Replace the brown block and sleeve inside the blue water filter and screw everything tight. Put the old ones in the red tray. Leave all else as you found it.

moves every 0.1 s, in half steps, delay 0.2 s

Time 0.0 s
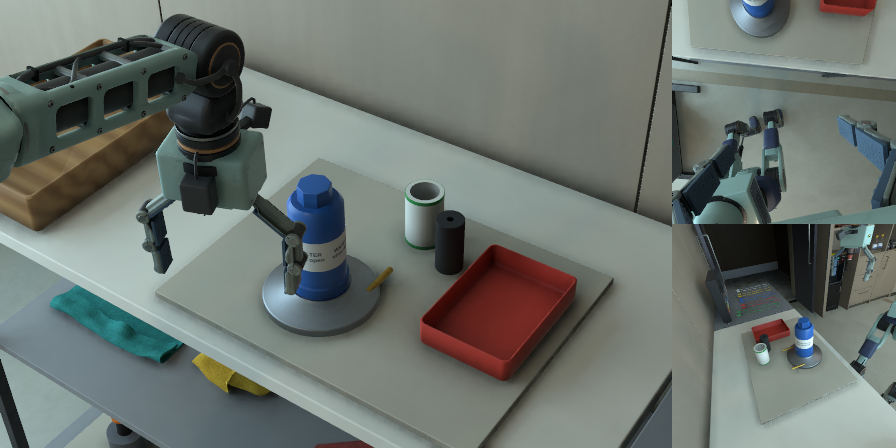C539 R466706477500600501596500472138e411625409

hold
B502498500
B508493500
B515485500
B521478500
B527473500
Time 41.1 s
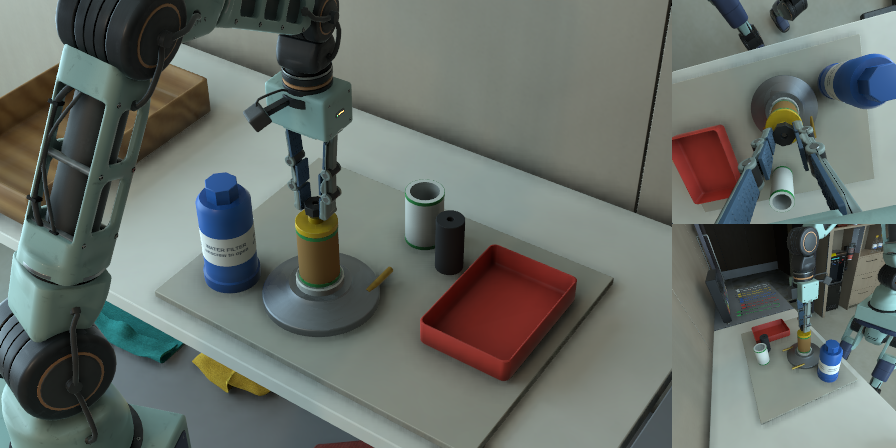C539 R489732546501600500419501559034e450625476

R500502500500514500500
R500502500500558500500
R498500500500600500500
R500500500498616500500
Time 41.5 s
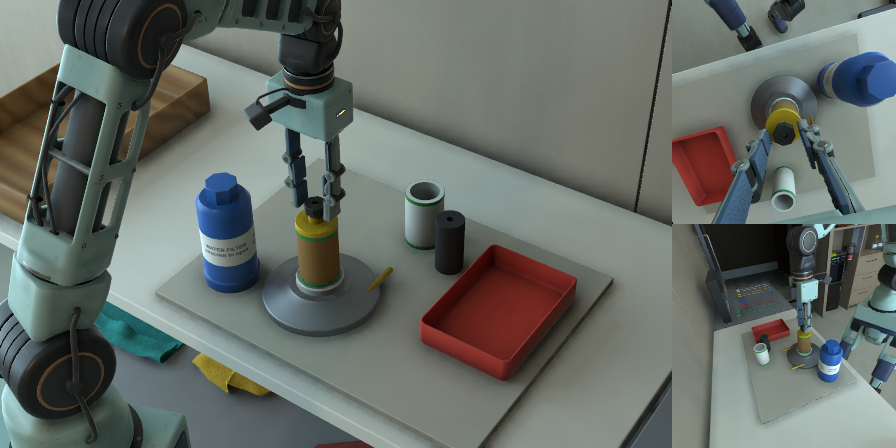C539 R489732546500600500426500567042e449625477

R500500500498616500500
R500500500498618498500
R500500500498616498500
R500500500498616500500
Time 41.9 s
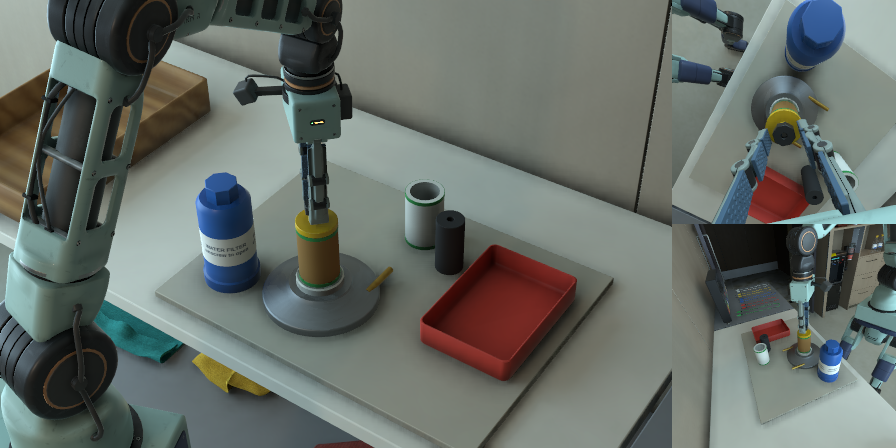C539 R489732546500600500492500600042e447625478

R500500500498618500500
R500500500498618498500
R500500500498618498500
R500500500500618500500
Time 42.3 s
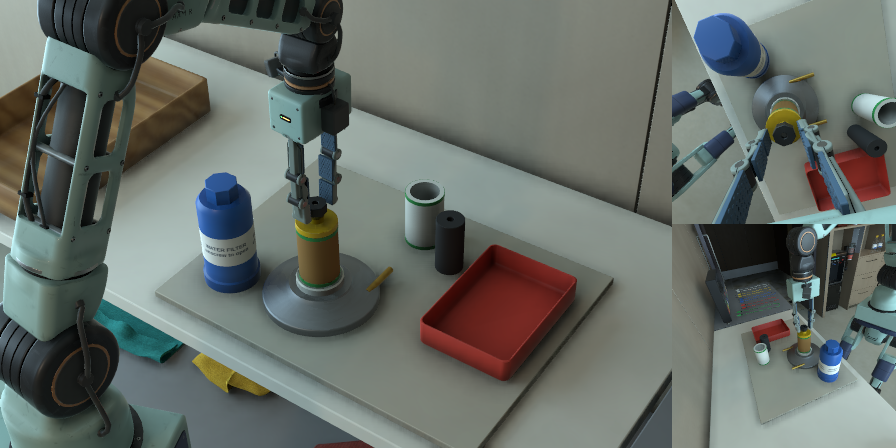C539 R489732546500600500573501569042e445625480

R500500500500616500500
R500500500498618498500
R500500500498616498500
R500500500498618500500
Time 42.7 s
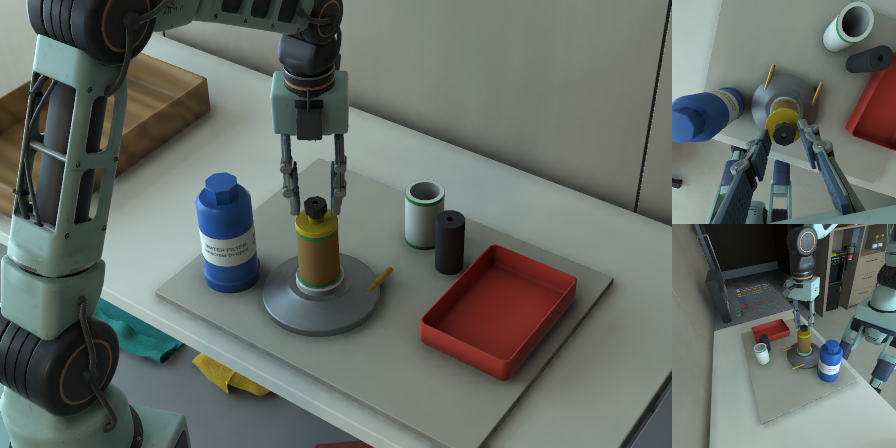C539 R489732546500600500597500475042e441625482

R500500498498616500500
R500500500498620500500
R500500500498618498500
R502500500498618498500
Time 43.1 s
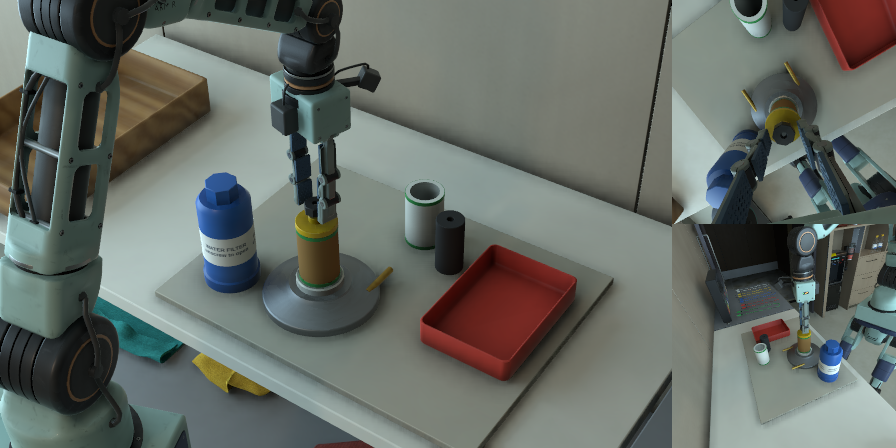C539 R489732546500600500541500409042e439625484

R500502500500618498500
R500502500500616498500
R500500500498616500500
R500500500498618500500
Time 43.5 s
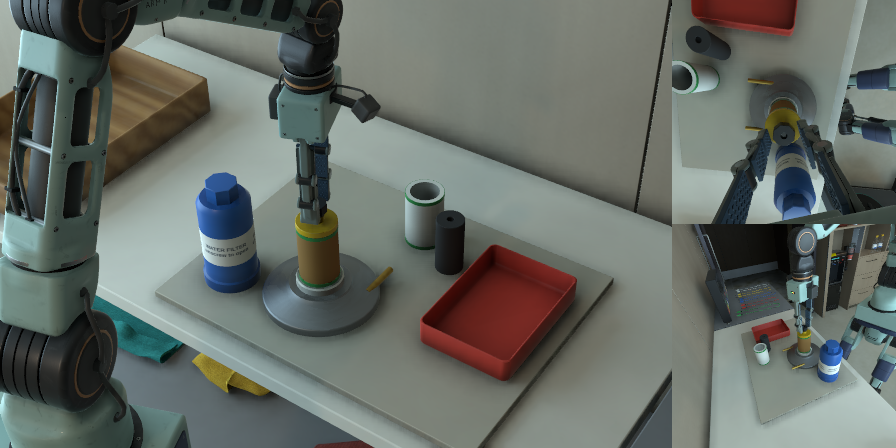C539 R489732546500600500454500411042e436625486

R500500500498618498500
R498500500500618498500
R500500500500616498500
R500500500498618500500
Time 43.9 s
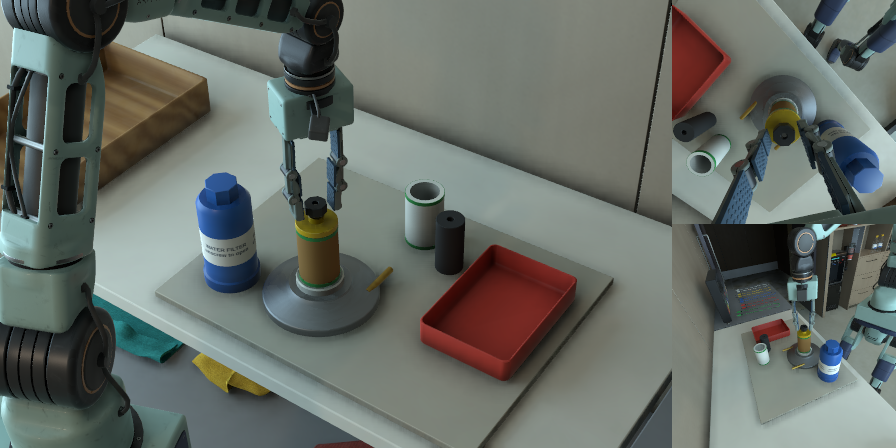C539 R489732546500600500402500481042e433626489

R500500502498600500500
R500500500498558500500
R500500500500516500500
hold
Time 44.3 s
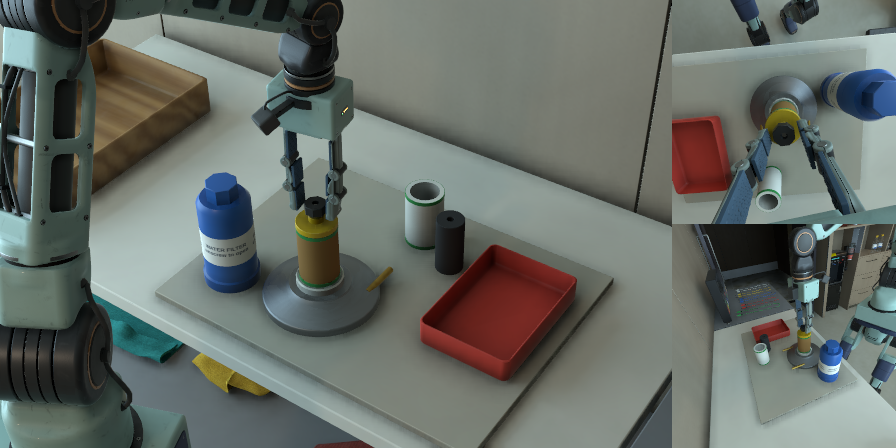C539 R489732546500600500415500552042e431627491

hold
R498500500500500500460
R500500500500500500460
R500500500500500500460
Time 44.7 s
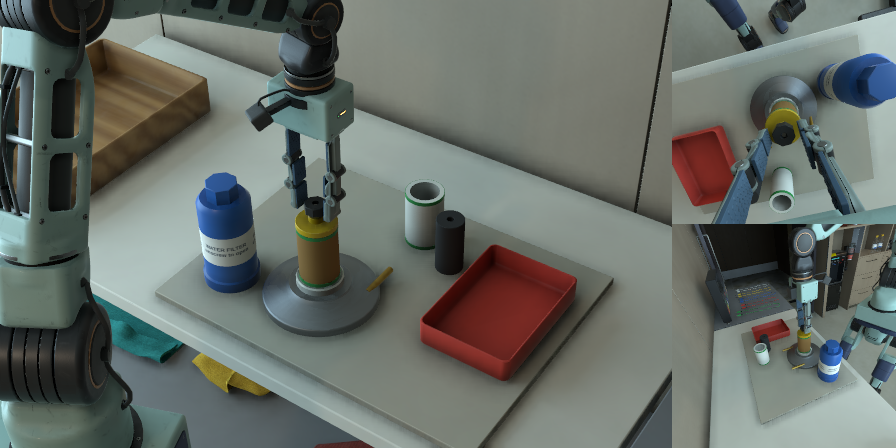C539 R489732546500600500419500559042e430627492

hold
hold
hold
R500500500500484500500
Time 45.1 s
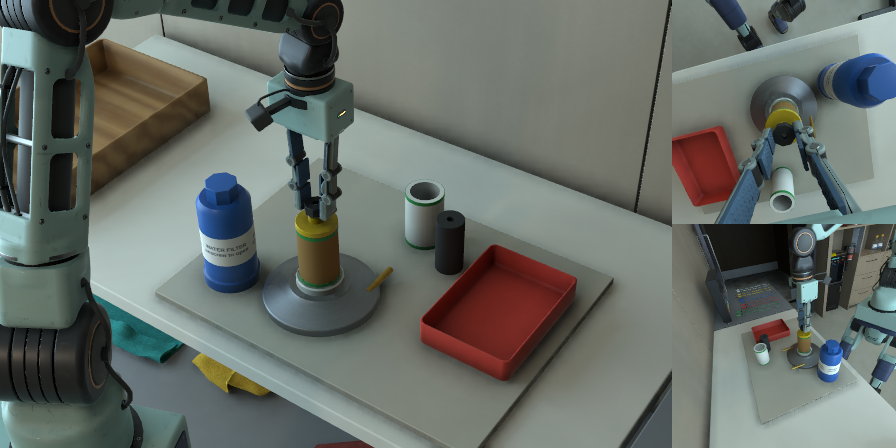C539 R489732546500600500419500559029e430627491

R500500500500442500500
R500500500502404500500
R500500500502388500500
R500500500502384502500
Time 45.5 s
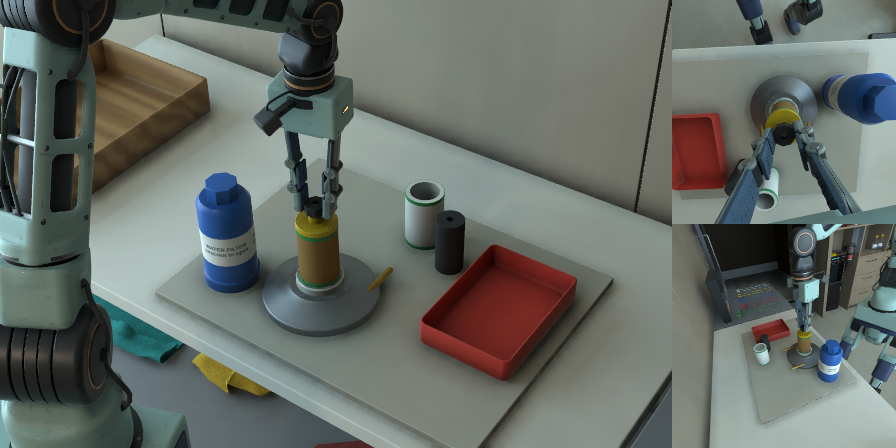C539 R489732546500600500402500522028e432626490

R500500500502384502500
R500500500502386502500
R500500500502386504500
R500500500502384504500
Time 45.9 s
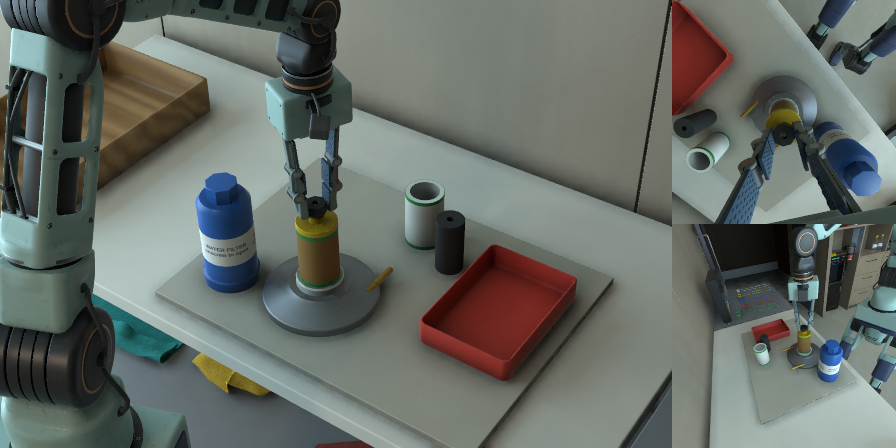C539 R489732546501600499415500448028e434626488

R500500500502388504500
R500500500500384504500
R500500500500384504500
R500500500500386502500
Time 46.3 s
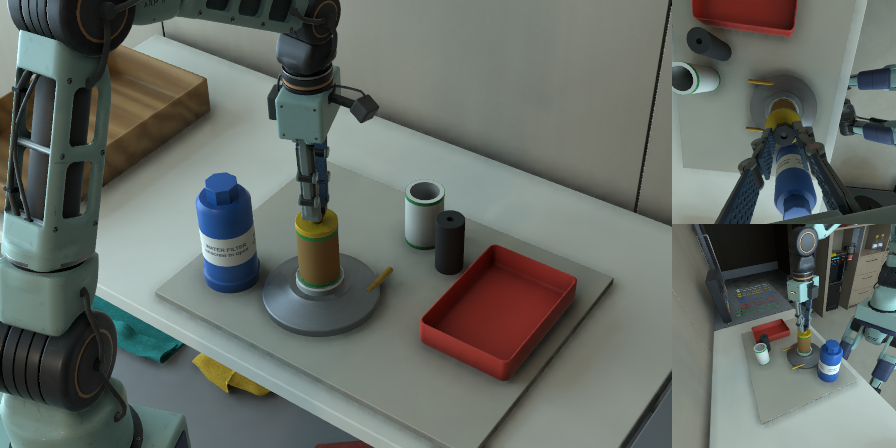C539 R489732546501600500497500400029e437625485

R500498500500382502500
R500498500500386502500
R500498500502386502500
R500498500502384504500
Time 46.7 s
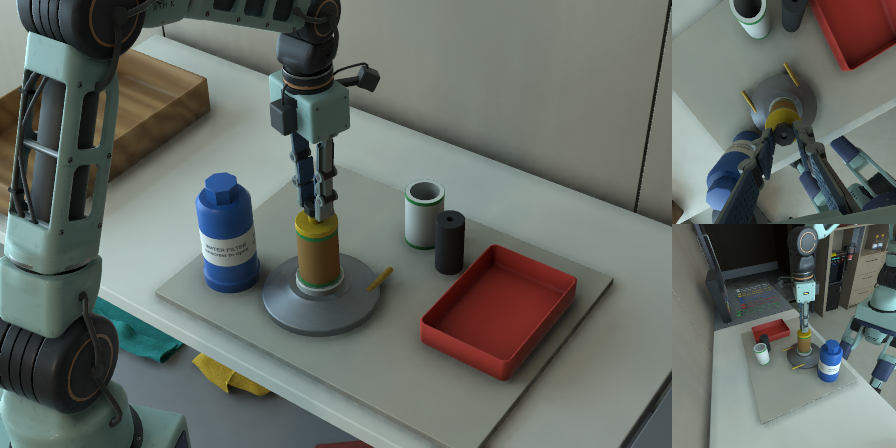C539 R489732546501600500567499426028e439625484

R500498500500388504500
R500498500502386504500
R500498500502386504500
R500498500500386504500
